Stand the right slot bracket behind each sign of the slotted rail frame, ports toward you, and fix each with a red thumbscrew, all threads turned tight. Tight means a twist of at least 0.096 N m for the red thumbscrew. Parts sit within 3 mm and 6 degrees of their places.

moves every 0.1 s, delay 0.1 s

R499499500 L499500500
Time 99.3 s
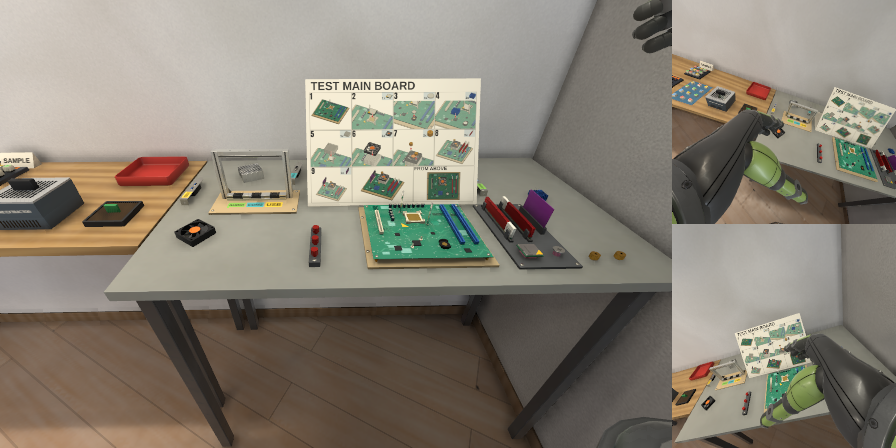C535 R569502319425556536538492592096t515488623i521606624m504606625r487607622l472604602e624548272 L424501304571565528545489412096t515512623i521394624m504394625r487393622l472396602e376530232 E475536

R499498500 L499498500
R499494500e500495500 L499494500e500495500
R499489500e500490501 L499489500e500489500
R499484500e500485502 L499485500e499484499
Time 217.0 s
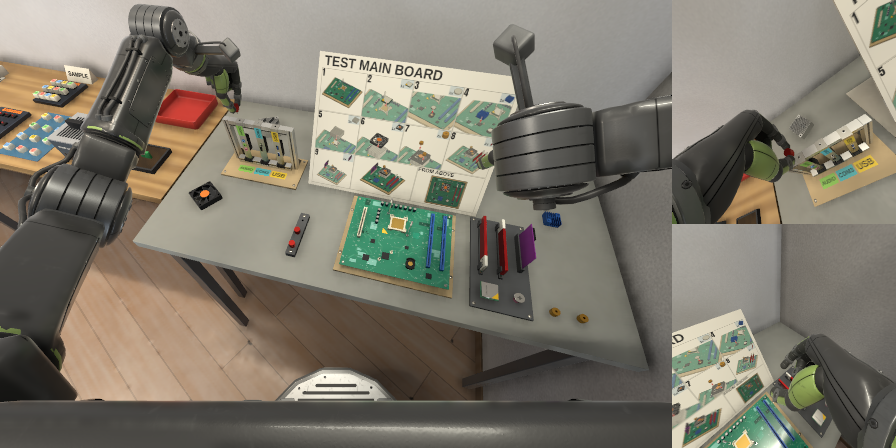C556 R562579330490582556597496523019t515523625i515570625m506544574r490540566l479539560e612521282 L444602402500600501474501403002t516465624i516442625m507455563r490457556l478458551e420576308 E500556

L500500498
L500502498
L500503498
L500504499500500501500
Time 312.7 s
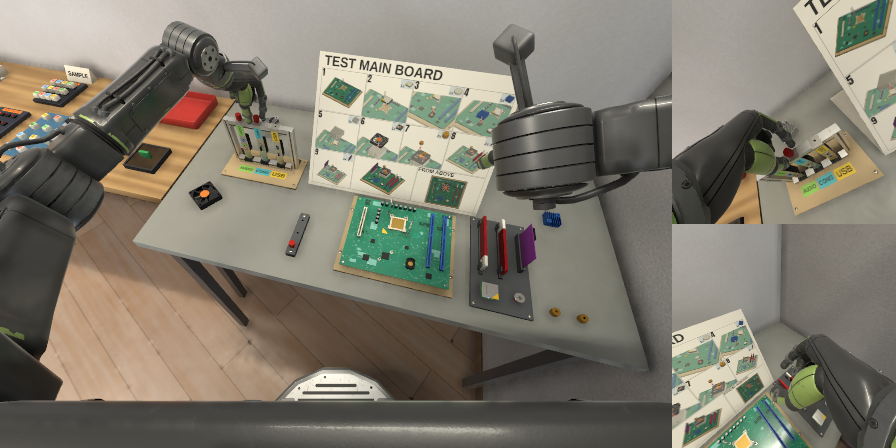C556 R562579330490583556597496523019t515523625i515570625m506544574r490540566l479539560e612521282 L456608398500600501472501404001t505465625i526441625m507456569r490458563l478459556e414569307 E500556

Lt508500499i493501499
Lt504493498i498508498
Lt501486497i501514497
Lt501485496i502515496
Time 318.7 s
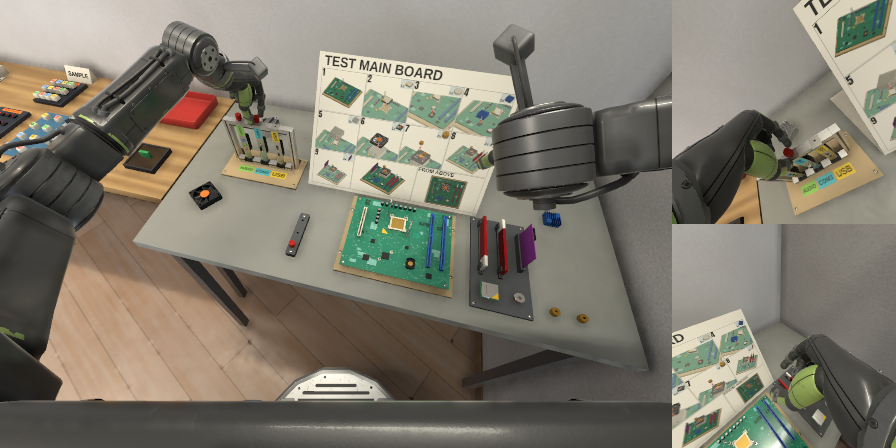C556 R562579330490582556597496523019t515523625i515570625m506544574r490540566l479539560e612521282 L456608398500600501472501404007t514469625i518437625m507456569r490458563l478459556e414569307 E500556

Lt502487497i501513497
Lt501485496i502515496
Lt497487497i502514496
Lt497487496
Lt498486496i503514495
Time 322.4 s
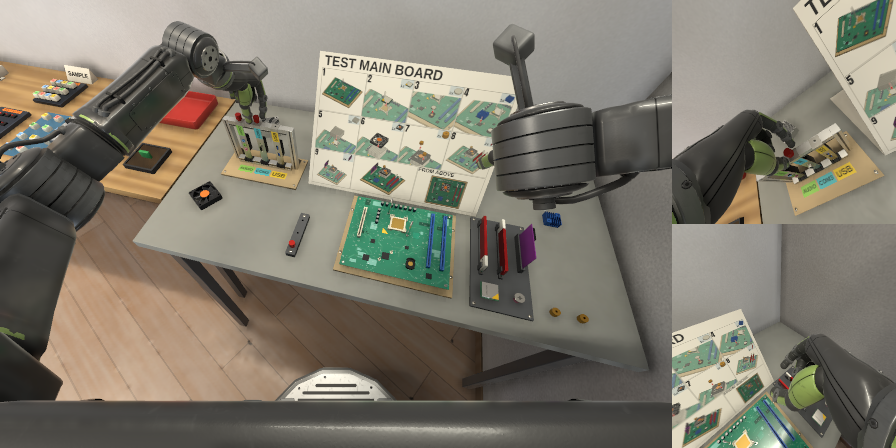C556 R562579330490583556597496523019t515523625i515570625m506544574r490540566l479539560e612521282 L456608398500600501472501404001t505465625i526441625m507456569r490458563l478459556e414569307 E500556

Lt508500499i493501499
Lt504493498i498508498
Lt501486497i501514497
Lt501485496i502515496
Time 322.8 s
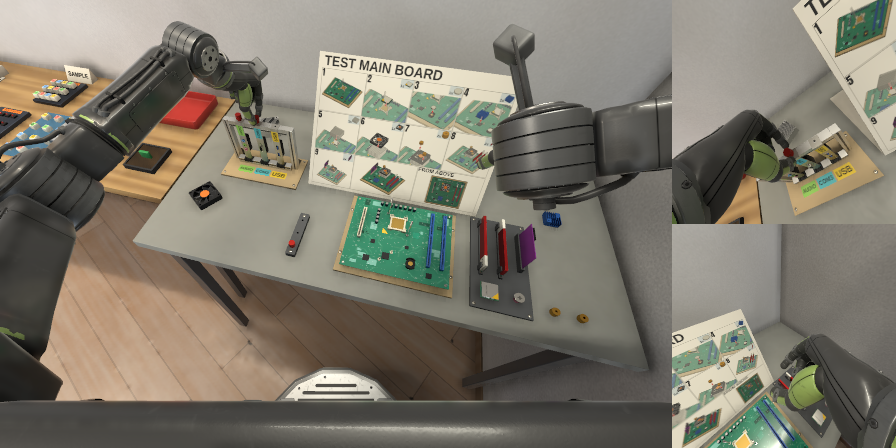C556 R562579330490582556597496523019t515523625i515570625m506544574r490540566l479539560e612521282 L456608398500600501472501404004t516467624i516439625m507456569r490458563l478459556e414569307 E500556

Lt498487497
Li503514495
Lt497486496
Li503514495
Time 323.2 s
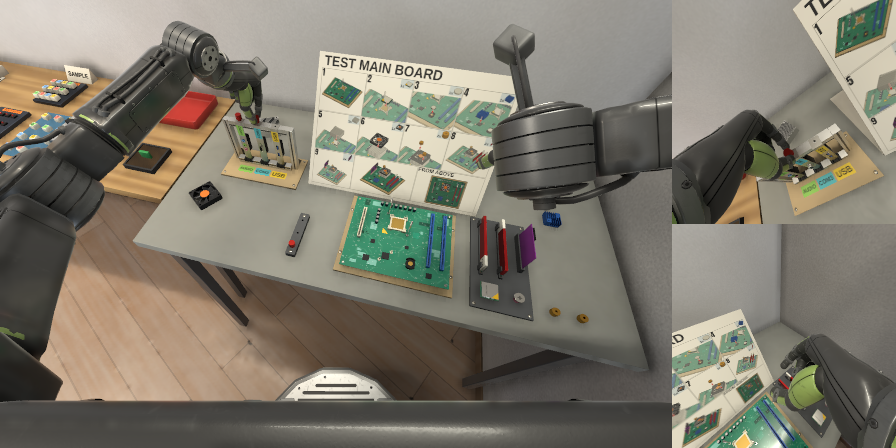C556 R562579330490582556597496523019t515523625i515570625m506544574r490540566l479539560e612521282 L456608398500600501472501404001t515465625i516441625m507456569r490458563l478459556e414569307 E500556

Lt499485496i503514495
Lt500484496i503514495
hold
Lt503484497i501515495
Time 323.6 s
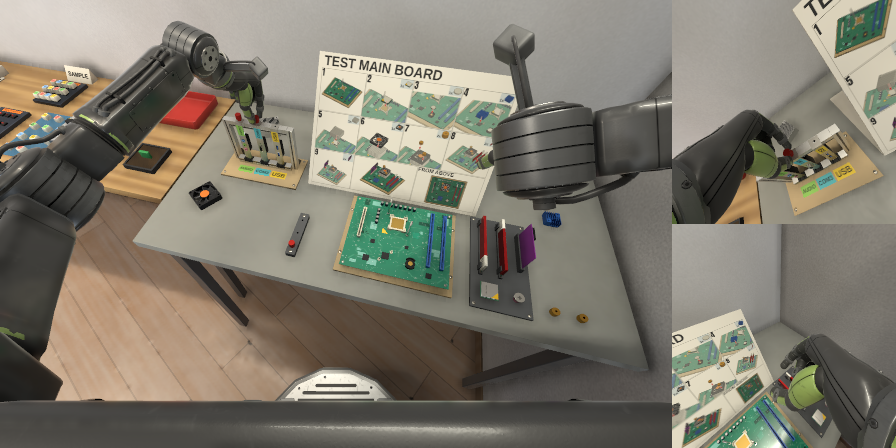C556 R562579330490582556597496523019t515523625i515570625m506544574r490540566l479539560e612521282 L456608398500600501472501404000t511463625i520442625m507456569r490458563l478459556e414569307 E500556

hold
Lt496499500i504501500
Lt494502499i504498499
Lt496503499
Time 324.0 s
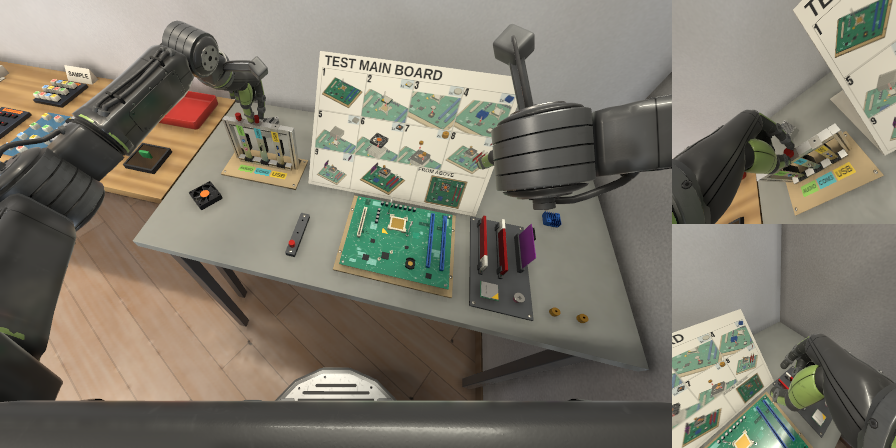C556 R562579330490582556597496523019t515523625i515570625m506544574r490540566l479539560e612521282 L456608398500600501472501404000t507462625i525444625m507456569r490458563l478459556e414569307 E500556

Lt502505500i498495500
Lt508506500i492494500
Lt512506500i489495500
Lt510502500i491498500
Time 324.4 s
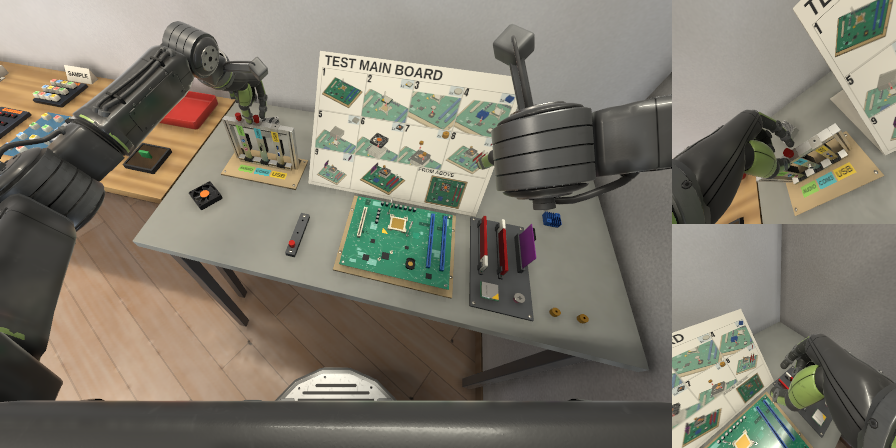C556 R562579330490583556597496523019t515523625i515570625m506544574r490540566l479539560e612521282 L456608398500600501472501404003t507466625i524439625m507456569r490458563l478459556e414569307 E500556

Lt506496499i496505499
Lt502488498i500512498
Lt501484496i502515496
Lt497487497i502514496
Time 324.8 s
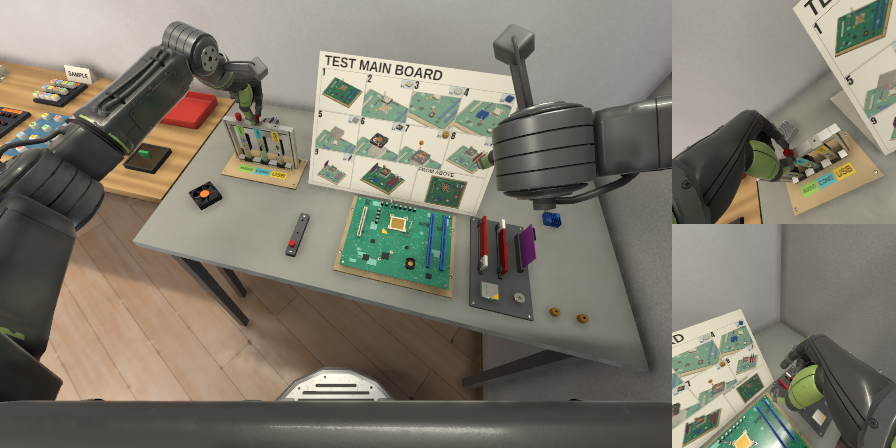C556 R562579330490582556597496523019t515523625i515570625m506544574r490540566l479539560e612521282 L456608398500600501472501404003t517465624i516440624m507456569r490458563l478459556e414569307 E500556

hold
Lt498487496i503514495
Lt499486496
Lt499485496i504514495
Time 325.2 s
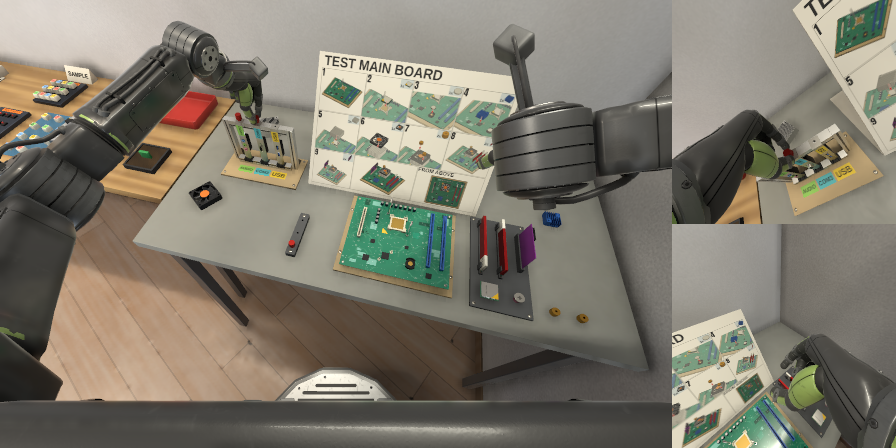C556 R562579330490582556597496523019t515523625i515570625m506544574r490540566l479539560e612521282 L456608398500600501472501404001t514465625i516441625m507456569r490458563l478459556e414569307 E500556

Lt499484496
Li503515495
Lt501484496
hold
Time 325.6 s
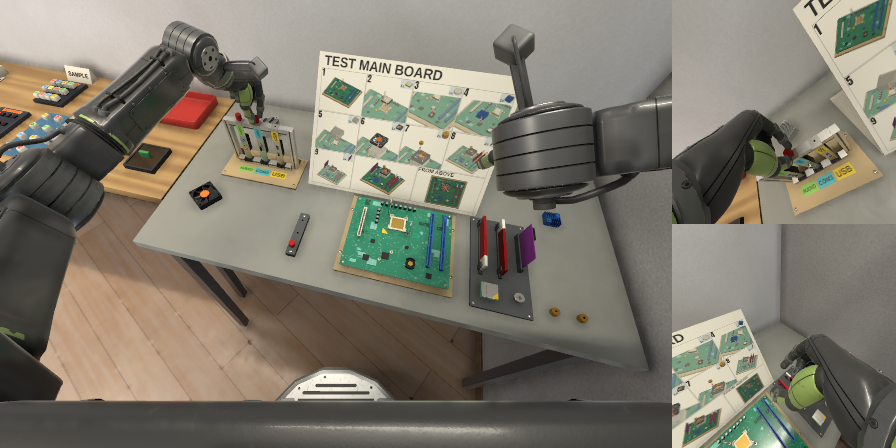C556 R562579330490582556597496523019t515523625i515570625m506544574r490540566l479539560e612521282 L456608398500600501472501404000t511463625i521442625m507456569r490458563l478459556e414569307 E500556

Lt496498500i502502500
Lt495501500i504499500
Li504498500
Lt500504500i501496500
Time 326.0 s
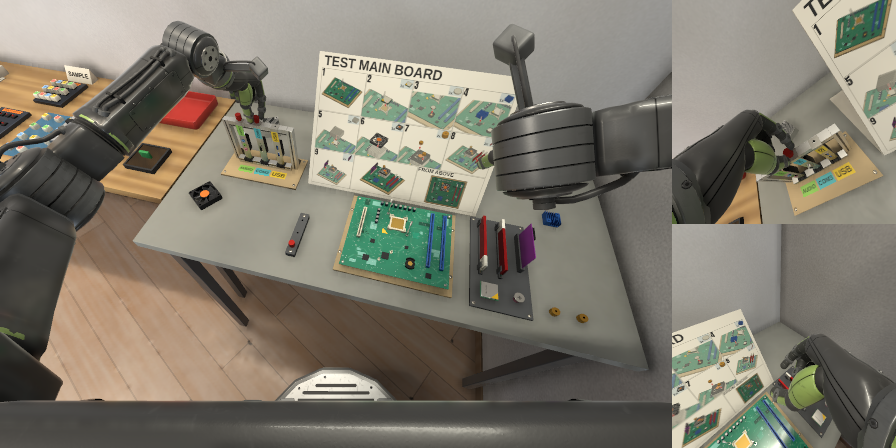C556 R562579330490582556597496523019t515523625i515570625m506544574r490540566l479539560e612521282 L456608398500600501472501404000t505462625i525444625m507456569r490458563l478459556e414569307 E500556

Lt506506500i495494500
Lt511506500i490494500
Lt511504500i489496500
Lt507499499i494502499
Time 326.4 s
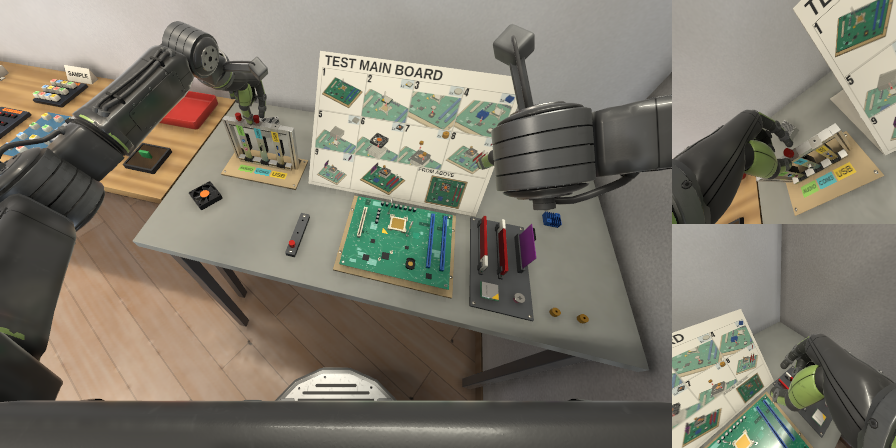C556 R562579330490583556597496523019t515523625i515570625m506544574r490540566l479539560e612521282 L456608398500600501472501404007t512468625i520437625m507456569r490458563l478459556e414569307 E500556

Lt503491498i499510498
Lt501485496i502515496
Lt498486496i502515496
hold
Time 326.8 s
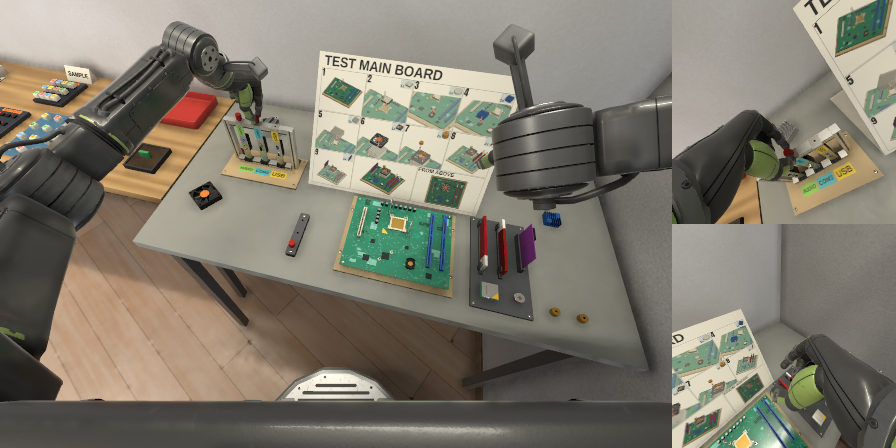C556 R562579330490582556597496523019t515523625i515570625m506544574r490540566l479539560e612521282 L456608398500600501472501404002t517465624i516441625m507456569r490458563l478459556e414569307 E500556

hold
Lt498486496i503514495
Li504514495
Lt499484496
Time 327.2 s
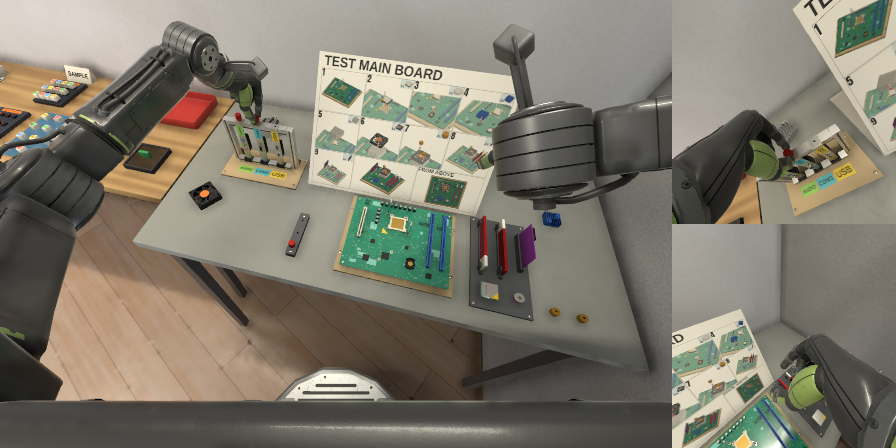C556 R562579330490582556597496523019t515523625i515570625m506544574r490540566l479539560e612521282 L456608398500600501472501404001t515465624i516442625m507456569r490458563l478459556e414569307 E500556

Li503514495
Lt501484497i502515495
hold
Lt496497500i502503500
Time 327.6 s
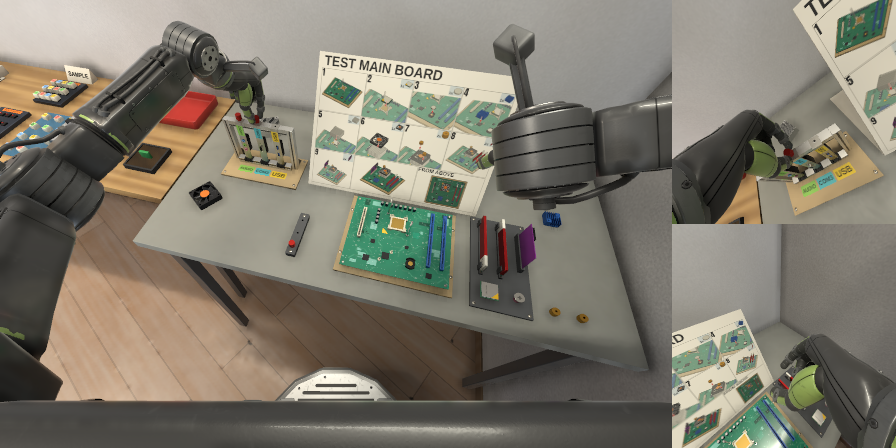C556 R562579330490582556597496523019t515523625i515570625m506544574r490540566l479539560e612521282 L456608398500600501472501404000t510463625i523443625m507456569r490458563l478459556e414569307 E500556

Lt496500500i502499500
Lt495502500i503497500
Lt498503499i502497499
Lt503505500i497495500
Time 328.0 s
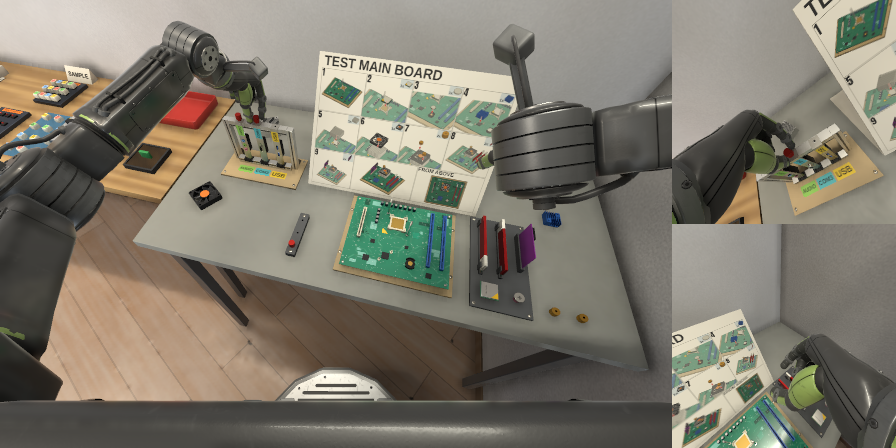C556 R562579330490583556597496523019t515523625i515570625m506544574r490540566l479539560e612521282 L456608398500600501472501404000t504463625i527443625m507456569r490458563l478459556e414569307 E500556

Lt509506500i491494500
Lt512505500i489495500
Lt509501500i492499500
Lt505494499i497506499
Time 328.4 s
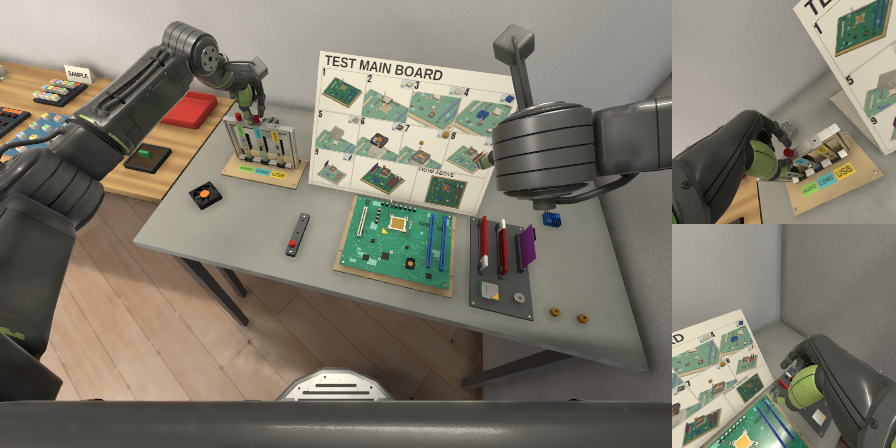C556 R562579330490583556597496523019t515523625i515570625m506544574r490540566l479539560e612521282 L456608398500600501472501404007t512468625i519437625m507456569r490458563l478459556e414569307 E500556

Lt502487497i501513497
Lt501485496i502516496
Lt498487496
hold
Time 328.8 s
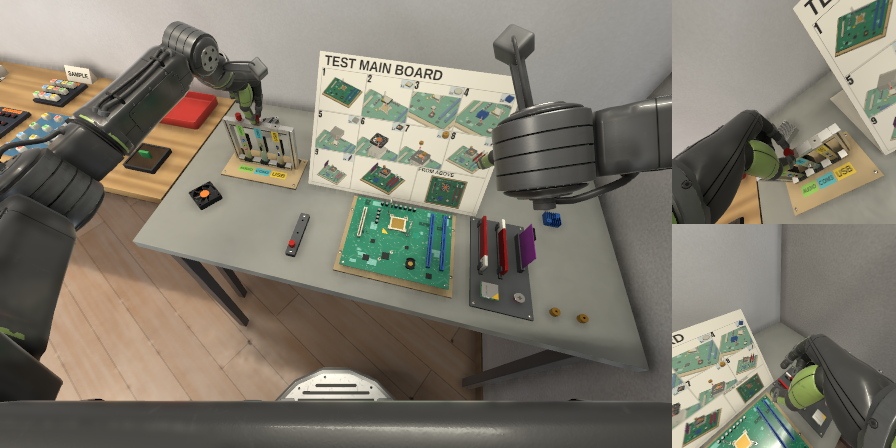C556 R562579330490582556597496523019t515523625i515570625m506544574r490540566l479539560e612521282 L456608398500600501472501404001t516465624i516441625m507456569r490458563l478459556e414569307 E500556

Lt498486496i503514495
Li504514495
Lt498485496
Lt499484496i503514495
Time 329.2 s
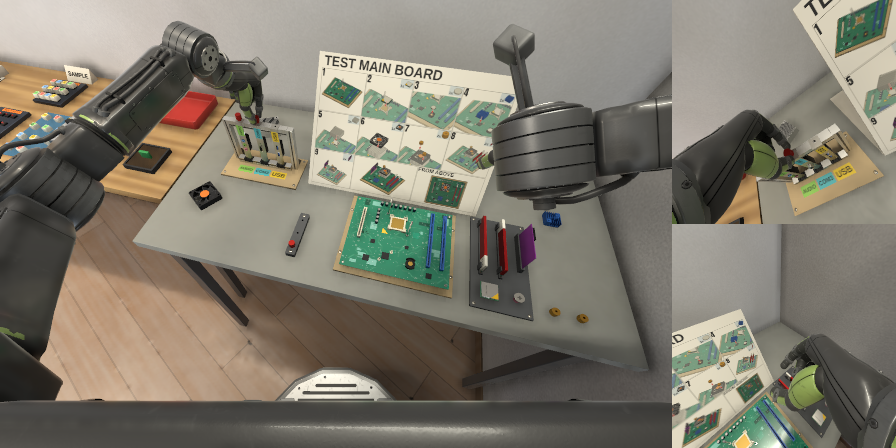C556 R562579330490582556597496523019t515523625i515570625m506544574r490540566l479539560e612521282 L456608398500600501472501404001t513464625i519442625m507456569r490458563l478459556e414569307 E500556

Li501515495
Lt502484497i501515495
hold
Lt496499500i503501500
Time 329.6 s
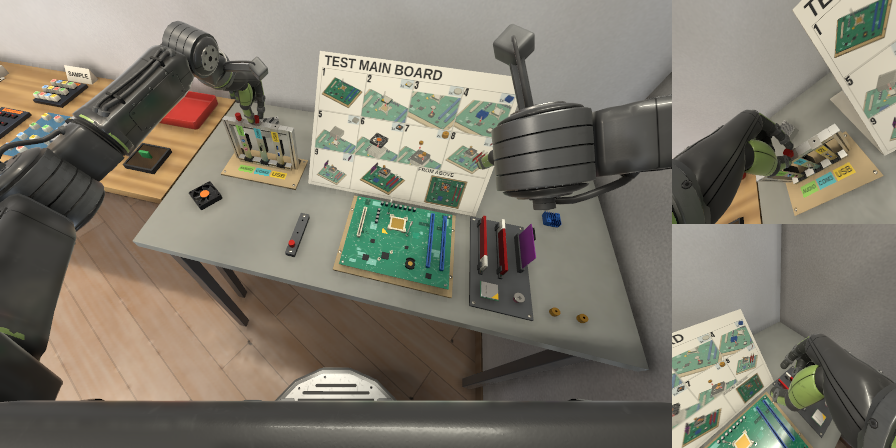C556 R562579330490582556597496523019t515523625i515570625m506544574r490540566l479539560e612521282 L456608398500600501472501404000t508462625i524445625m507456569r490458563l478459556e414569307 E500556

Lt495502500i504498500
Li503497500
Lt501505499i499495499
Lt507506500i493494500
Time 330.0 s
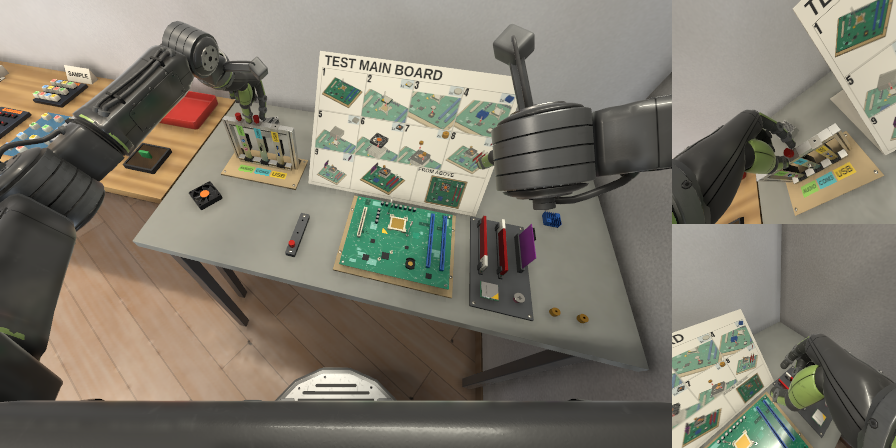C556 R562579330490583556597496523019t515523625i515570625m506544574r490540566l479539560e612521282 L456608398500600501472501404000t504464625i527442625m507456569r490458563l478459556e414569307 E500556

Lt512506500i490495500
Lt511503500i491498500
Lt507497499i495503499
Lt503489498i499510498
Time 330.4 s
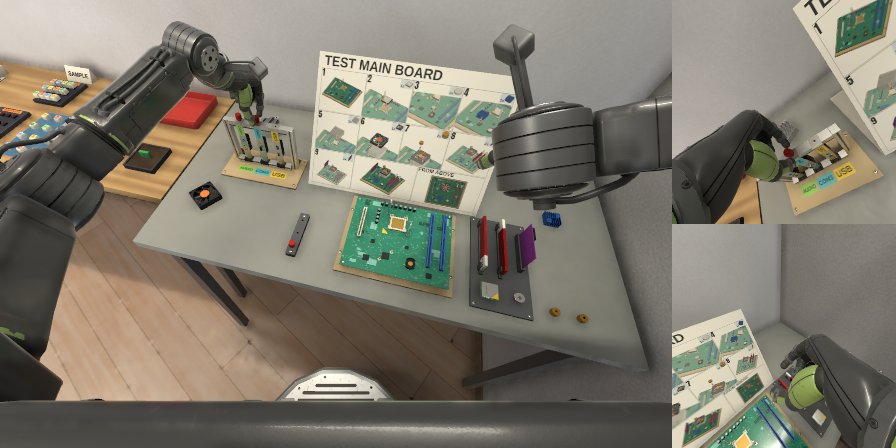C556 R562579330490582556597496523019t515523625i515570625m506544574r490540566l479539560e612521282 L456608398500600501472501404006t516468625i516438625m507456569r490458563l478459556e414569307 E500556

Lt501485496i502515496
Lt497486497i502515496
Lt497487496
Li502514495
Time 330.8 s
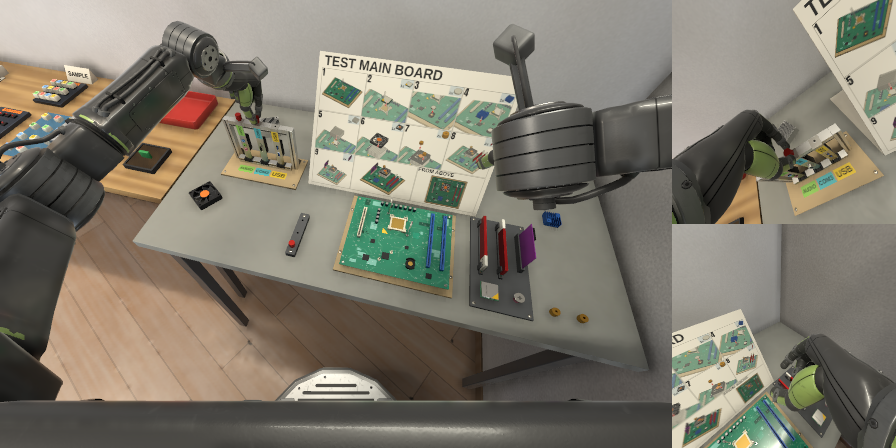C556 R562579330490582556597496523019t515523625i515570625m506544574r490540566l479539560e612521282 L456608398500600501472501404002t516465625i516441625m507456569r490458563l478459556e414569307 E500556

Lt498486496i503514495
Lt499485496i504514495
Lt499484496i504514495
Li503514495
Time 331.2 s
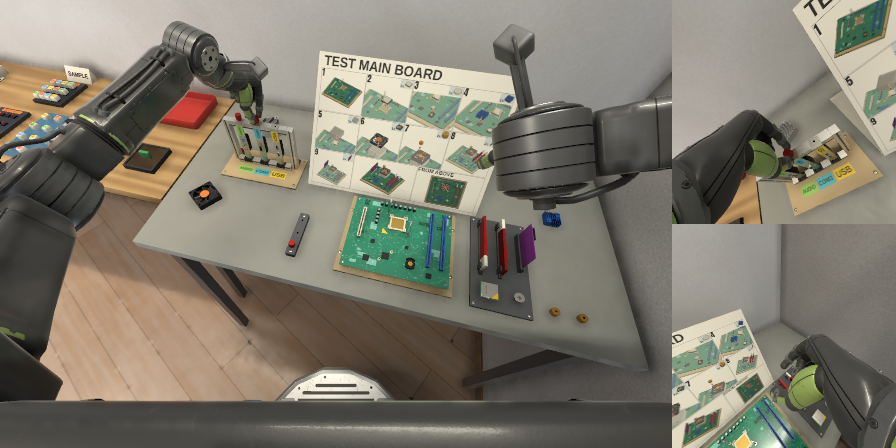C556 R562579330490582556597496523019t515523625i515570625m506544574r490540566l479539560e612521282 L456608398500600501472501404000t512464625i519442625m507456569r490458563l478459556e414569307 E500556

Lt501484496i501515495
hold
Lt497498500i503502500
Lt495500500i504500500
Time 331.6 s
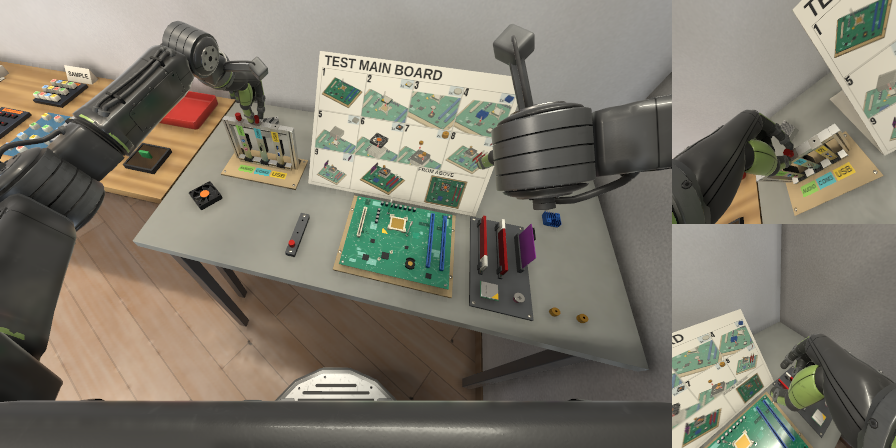C556 R562579330490582556597496523019t515523625i515570625m506544574r490540566l479539560e612521282 L456608398500600501472501404000t508462625i523444625m507456569r490458563l478459556e414569307 E500556

L499500499t495501500i505499500
Lt499503499i502497499
Lt505506500i496494500
Lt510506500i490494500
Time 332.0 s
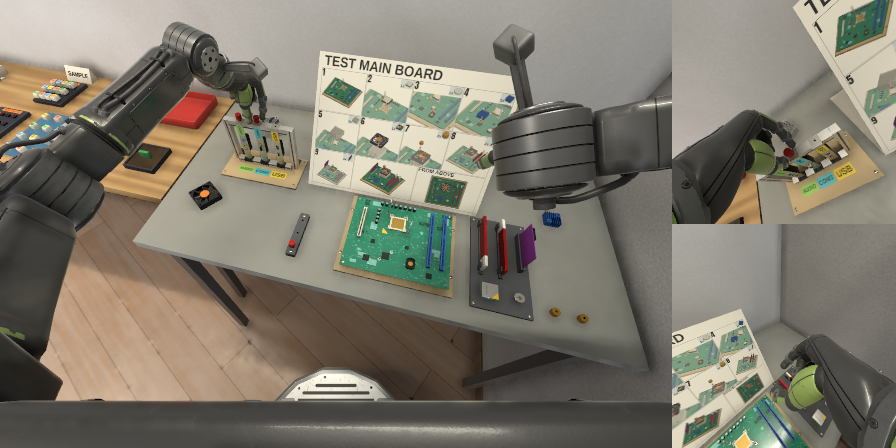C556 R562579330490583556597496523019t515523625i515570625m506544574r490540566l479539560e612521282 L456608398500600501472501404001t505465625i526441625m507456569r490458563l478459556e414569307 E500556

Lt512505500i489496500
Lt508500499i493501499
Lt504493498i498508498
Lt501486497i501514497
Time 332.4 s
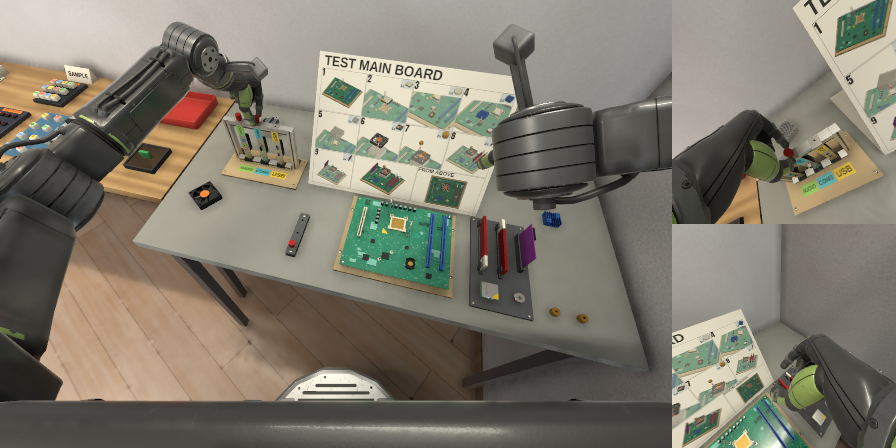C556 R562579330490582556597496523019t515523625i515570625m506544574r490540566l479539560e612521282 L456608398500600501472501404006t516468624i516438625m507456569r490458563l478459556e414569307 E500556

Lt501485497i502515496
Lt498487497
Lt498487496i503514495
Lt497486496
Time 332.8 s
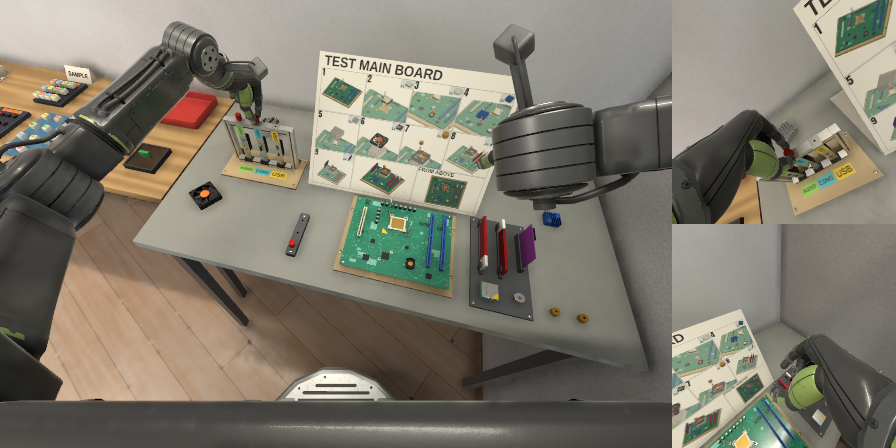C556 R562579330490582556597496523019t515523625i515570625m506544574r490540566l479539560e612521282 L456608398500600501472501404001t516465625i516441625m507456569r490458563l478459556e414569307 E500556

Li504514495
Lt498485496i503515495
Lt500485496i503515495
Lt502485497
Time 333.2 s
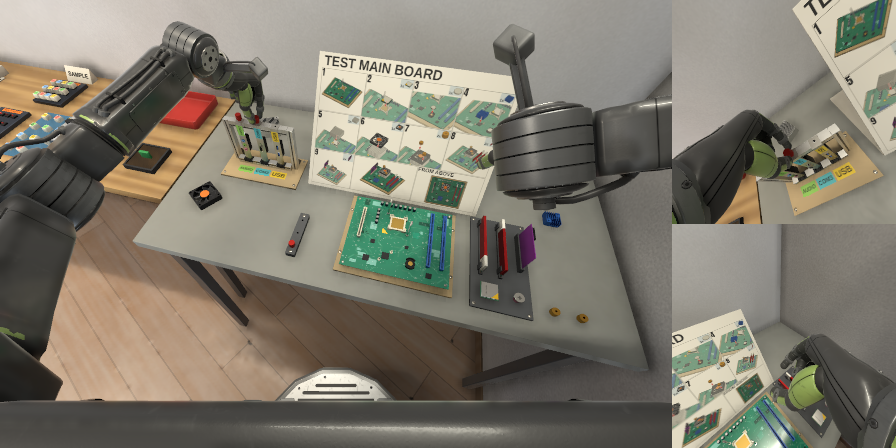C556 R562579330490582556597496523019t515523625i515570625m506544574r490540566l479539560e612521282 L456608398500600501472501404000t510463625i520442625m507456569r490458563l478459556e414569307 E500556

Lt503485497i500514495
Lt504485497
Lt497500500i503500500
Lt495502500i505499500
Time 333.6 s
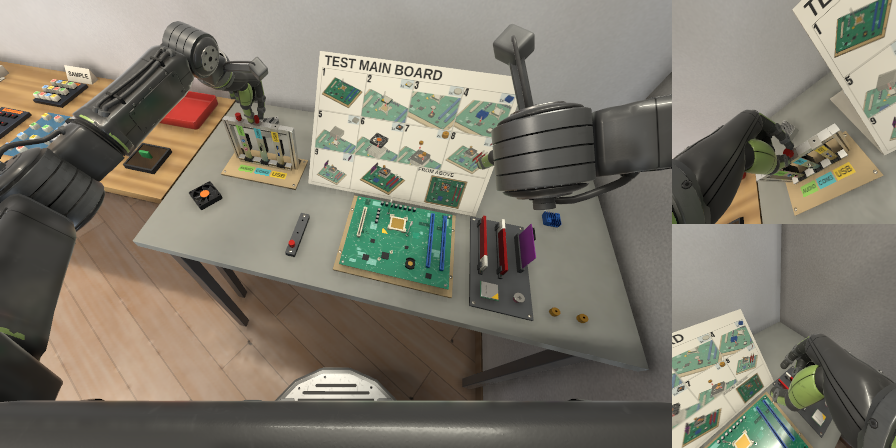C556 R562579330490582556597496523019t515523625i515570625m506544574r490540566l479539560e612521282 L456608398500600501472501404000t507461625i524444625m507456569r490458563l478459556e414569307 E500556

Lt497503500i504498500
Lt502505500i499495500
Lt508506500i492494500
Lt512506500i489495500
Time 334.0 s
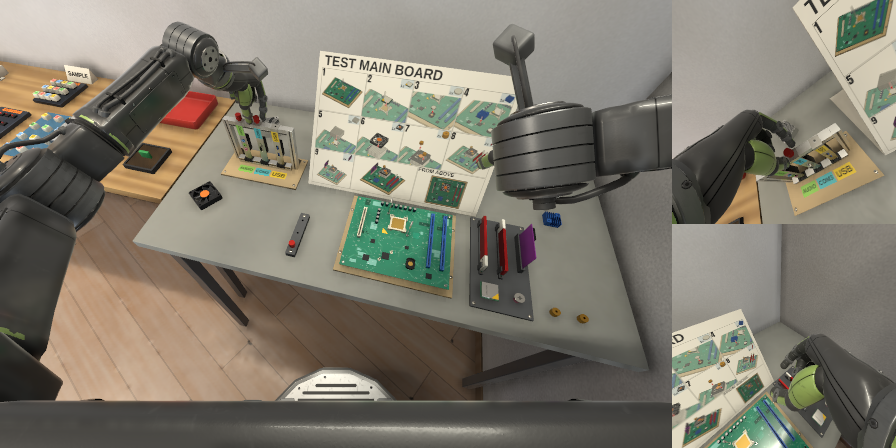C556 R562579330490583556597496523019t515523625i515570625m506544574r490540566l479539560e612521282 L456608398500600501472501404002t506465625i526441625m507456569r490458563l478459556e414569307 E500556

Lt510502499i491499499
Lt506496499i496505499
Lt502488497i500512497
Lt501485496i502515496
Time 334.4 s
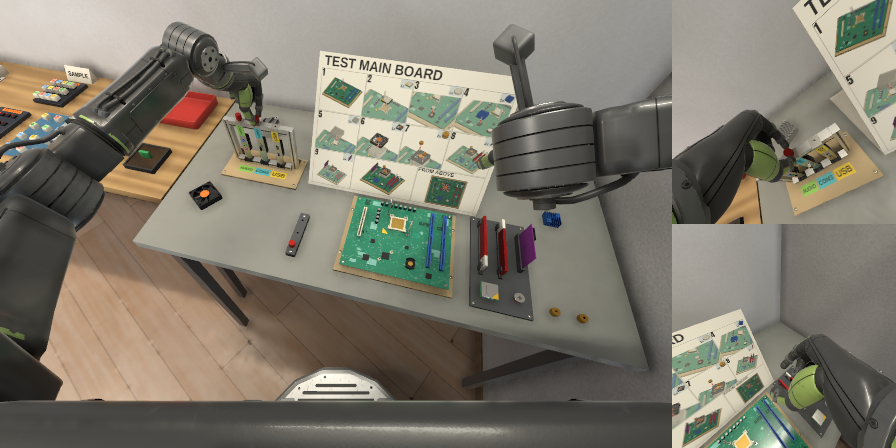C556 R562579330490582556597496523019t515523625i515570625m506544574r490540566l479539560e612521282 L456608398500600501472501404004t517466624i516439625m507456569r490458563l478459556e414569307 E500556

Lt497487497i502514496
hold
Lt497487496i503514495
Lt498486496
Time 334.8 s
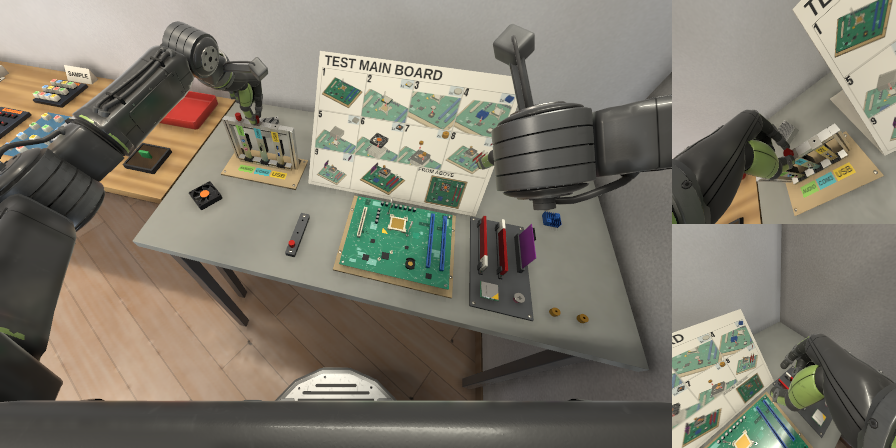C556 R562579330490582556597496523019t515523625i515570625m506544574r490540566l479539560e612521282 L456608398500600501472501404001t514465625i516441625m507456569r490458563l478459556e414569307 E500556

Lt499485496i503514495
Li503514495
Lt501484496
Li501515495
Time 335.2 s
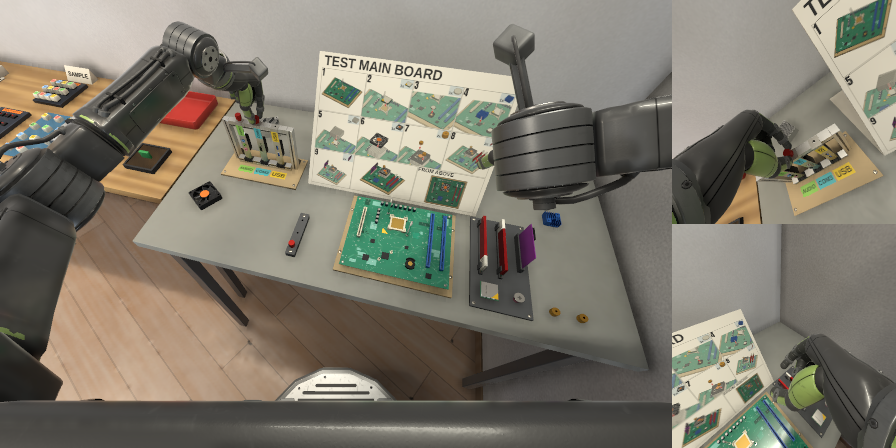C556 R562579330490582556597496523019t515523625i515570625m506544574r490540566l479539560e612521282 L456608398500600501472501404000t510463625i522443625m507456569r490458563l478459556e414569307 E500556

Lt503485497
Lt497499500i503502500
Lt495501500i505499500
Lt495502500
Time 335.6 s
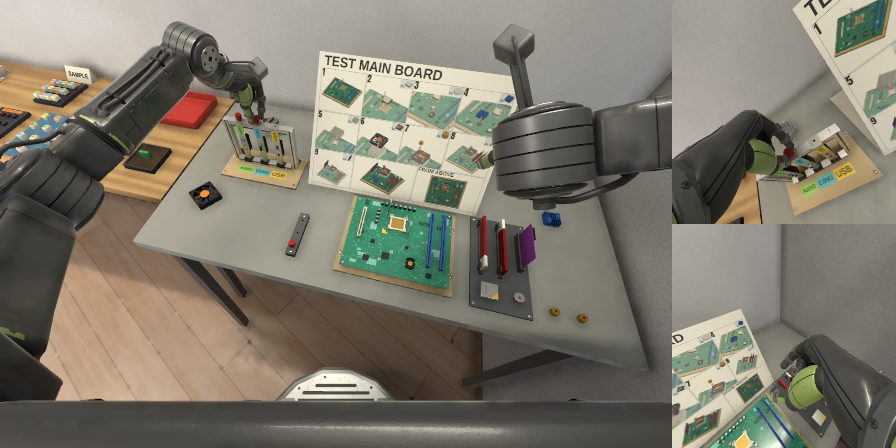C556 R562579330490582556597496523019t515523625i515570625m506544574r490540566l479539560e612521282 L456608398500600501472501404000t507462625i525444625m507456569r490458563l478459556e414569307 E500556

Lt499504500i500496500
Lt506506500i494494500
Lt511506500i490494500
Lt512504500i490496500
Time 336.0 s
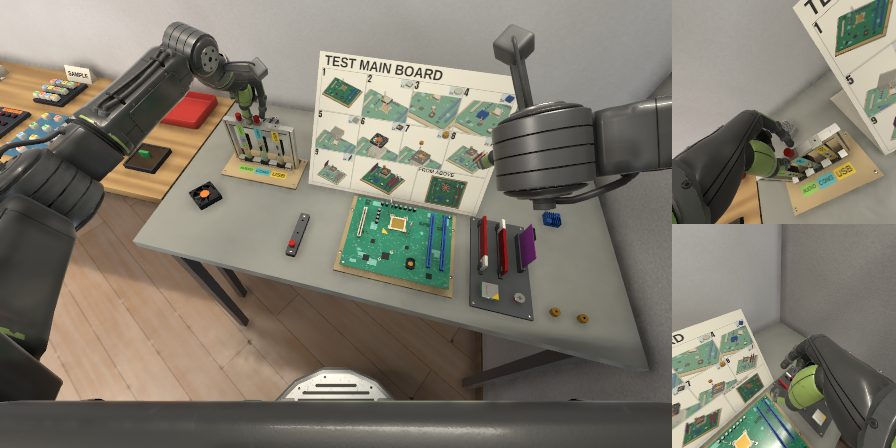C556 R562579330490583556597496523019t515523625i515570625m506544574r490540566l479539560e612521282 L456608398500600501472501404004t507466625i524439625m507456569r490458563l478459556e414569307 E500556

Lt507498499i494502499
Lt503491498i498510498
Lt501485496i501515496
Lt498486497i503515496
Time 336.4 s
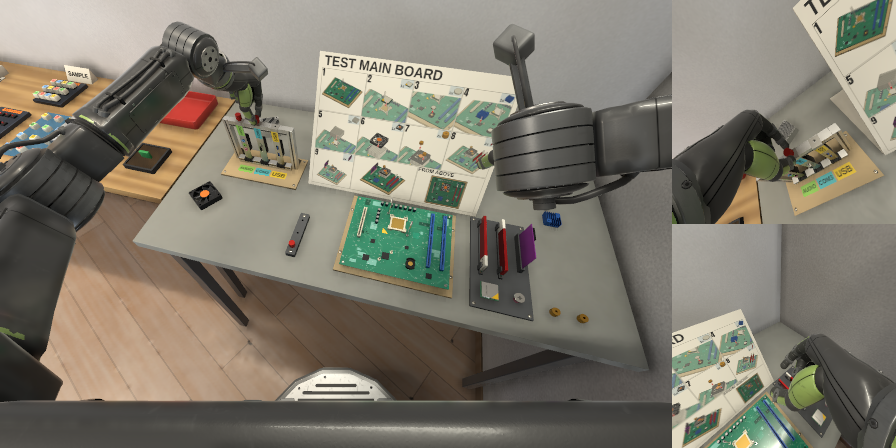C556 R562579330490582556597496523019t515523625i515570625m506544574r490540566l479539560e612521282 L456608398500600501472501404002t516465624i516441625m507456569r490458563l478459556e414569307 E500556

hold
Lt498487496
Lt498486496i502514495
Li502514495
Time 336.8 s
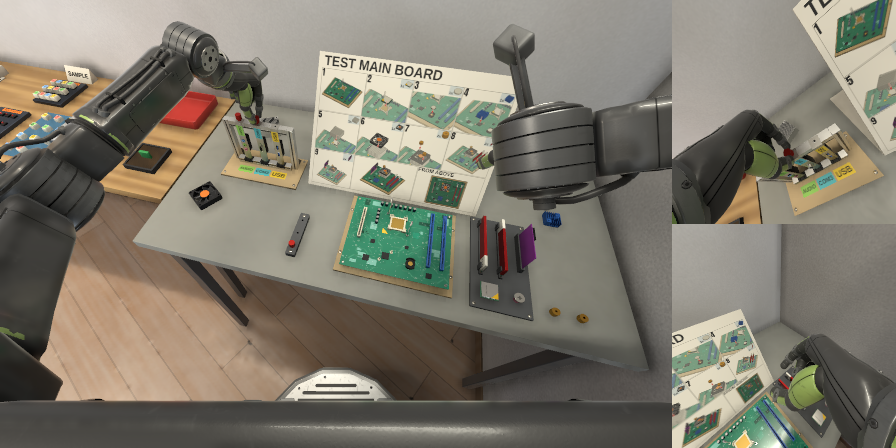C556 R562579330490582556597496523019t515523625i515570625m506544574r490540566l479539560e612521282 L456608398500600501472501404001t513464625i517441625m507456569r490458563l478459556e414569307 E500556

Lt500485496
Lt501484496i502515495
Li502515495
Lt503484497
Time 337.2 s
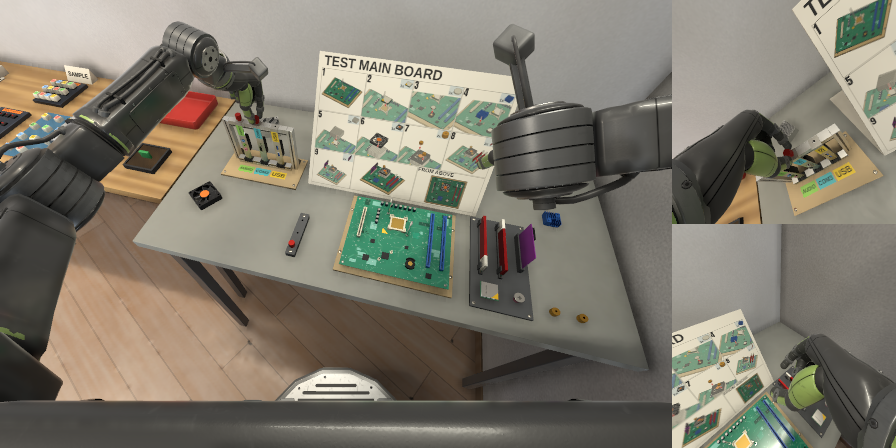C556 R562579330490582556597496523019t515523625i515570625m506544574r490540566l479539560e612521282 L456608398500600501472501404000t509463625i521443626m507456569r490458563l478459556e414569307 E500556

Lt497498500i503503499
Lt496500500i504500500
Lt495502499i504499499
Lt498503500i502497500
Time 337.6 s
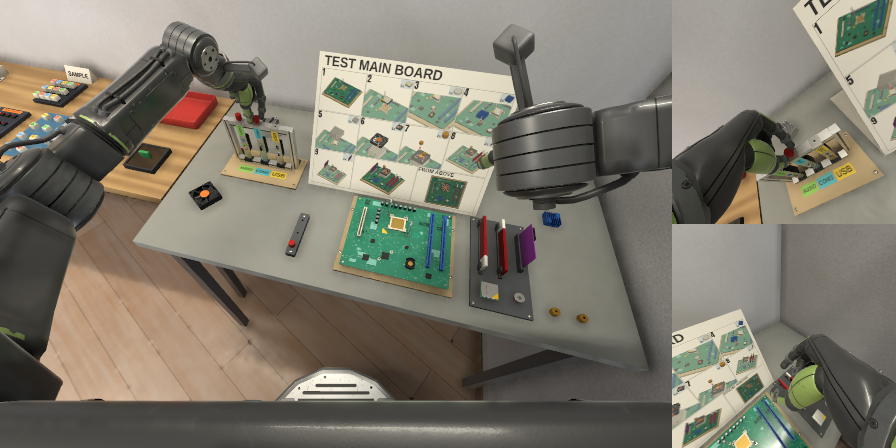C556 R562579330490583556597496523019t515523625i515570625m506544574r490540566l479539560e612521282 L456608398500600501472501404000t505462625i527444625m507456569r490458563l478459556e414569307 E500556

Lt503506500i497495500
Lt509506500i491494500
Lt512505500i489496500
Lt509501500i492499500
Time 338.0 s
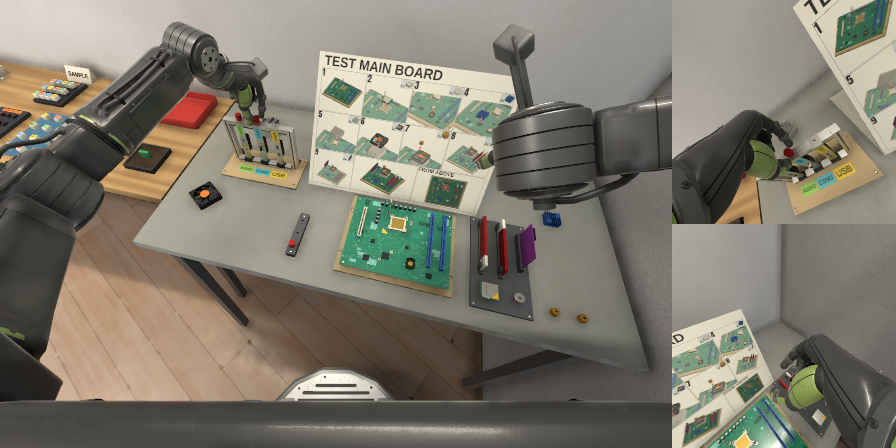C556 R562579330490582556597496523019t515523625i515570625m506544574r490540566l479539560e612521282 L456608398500600501472501404007t512468625i519438625m507456569r490458563l478459556e414569307 E500556

L500499499t505494499i497506499
Lt502487497i501513497
Lt501485496i502515496
Lt498487497i502514496
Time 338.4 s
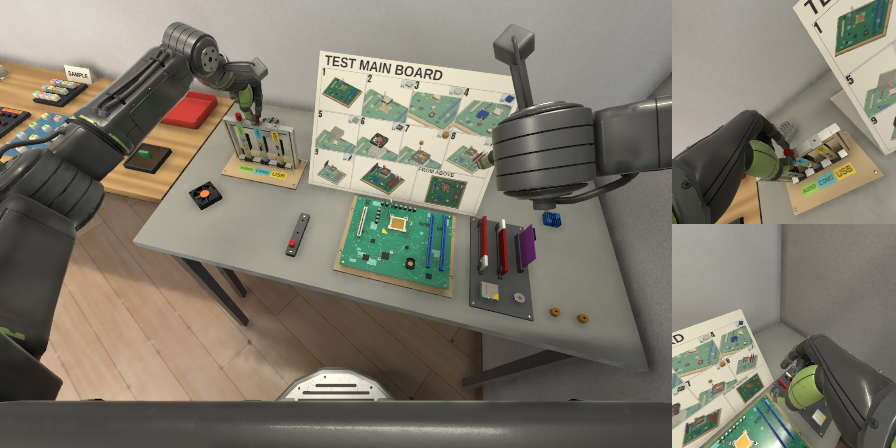C556 R562579330490582556597496523019t515523625i515570625m506544574r490540566l479539560e612521282 L456608398500600501472501404002t516465624i516441625m507456569r490458563l478459556e414569307 E500556

Lt498487496
Lt498486496i503514495
Li504514495
Lt499485496
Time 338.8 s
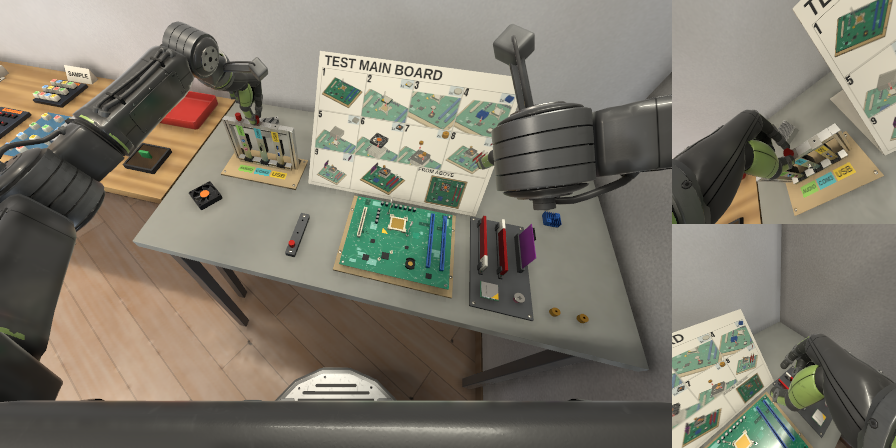C556 R562579330490582556597496523019t515523625i515570625m506544574r490540566l479539560e612521282 L456608398500600501472501404001t514465625i517441625m507456569r490458563l478459556e414569307 E500556

Lt500484496i503515495
hold
hold
Lt504485497i499514495
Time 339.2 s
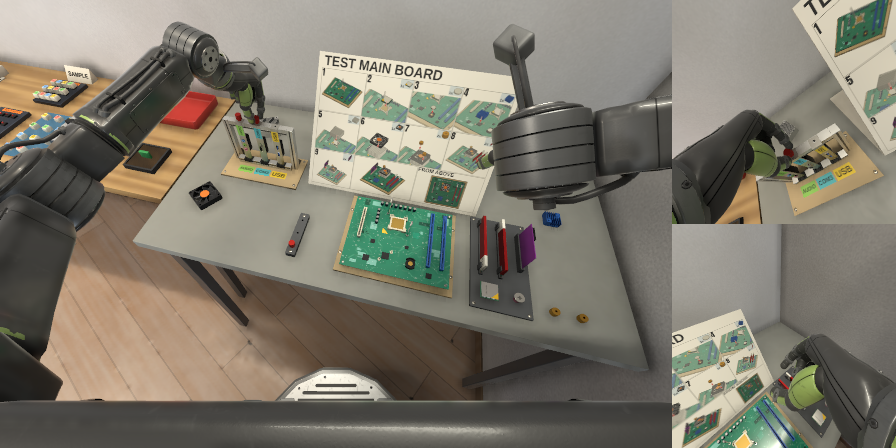C556 R562579330490582556597496523019t515523625i515570625m506544574r490540566l479539560e612521282 L456608398500600501472501404000t509462625i522443625m507456569r490458563l478459556e414569307 E500556

Lt496499500i503501499
Lt494501500i505499500
Lt496502500i504498500
Lt501505500i500496500
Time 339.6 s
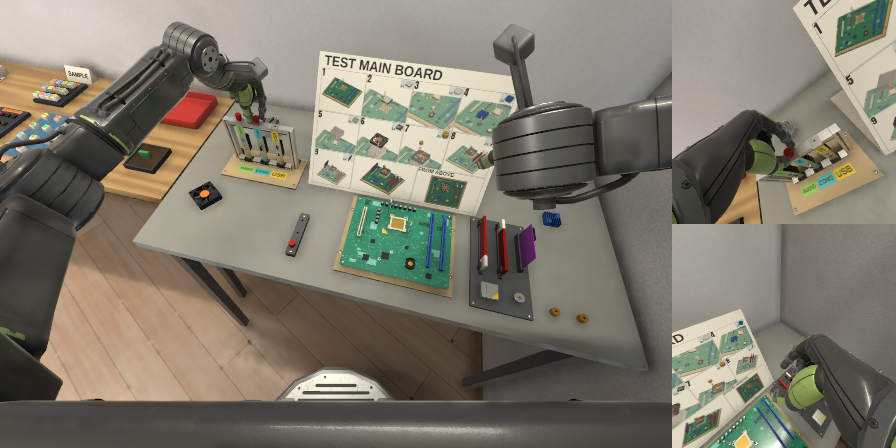C556 R562579330490583556597496523019t515523625i515570625m506544574r490540566l479539560e612521282 L456608398500600501472501404000t504462625i526443625m507456569r490458563l478459556e414569307 E500556

Lt507506500i493494500
Lt511506500i489495500
Lt511503500
Lt507497499i495503499
